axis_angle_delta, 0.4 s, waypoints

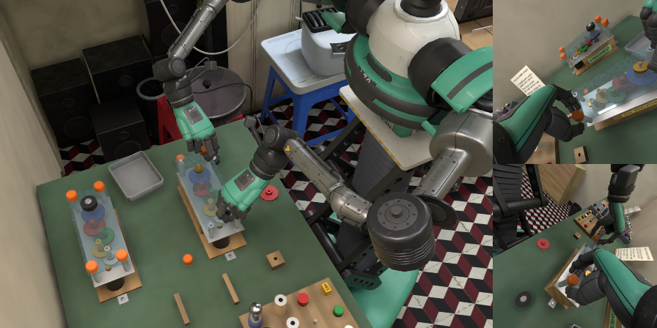R 427 -168 143, 0 -1 -100, -20 98 -1, 27, tips 15 26 124, 24 68 126, 6 68 125, -10 42 58, -22 42 53. L 426 37 143, -1 1 -100, -99 -11 1, 27, tips 15 -25 124, 24 -66 125, 6 -67 125, -10 -43 56, -22 -42 51. Base. Camera 664 627 1085, -26 -58 -77, -91 41 0

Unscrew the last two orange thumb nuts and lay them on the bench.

right position: -0.1 0.0 0.1; rotation: 0.01 0.00 -1.00 43.8; gripper: 2.7; thumb: 0.0 0.0 0.0; index: 0.0 0.0 0.0; middle: 0.0 0.0 0.0; ring: 0.0 0.0 0.3; little: 0.1 -0.2 0.4
left position: 0.0 0.2 -0.1; rotation: -0.01 0.01 -1.00 43.7; gripper: 2.7; thumb: 0.0 -0.1 0.0; index: 0.0 -0.2 0.0; middle: 0.0 -0.1 0.0; ring: 0.0 0.2 0.5; little: 0.1 0.2 0.6
base: 0.0 0.0 0.0
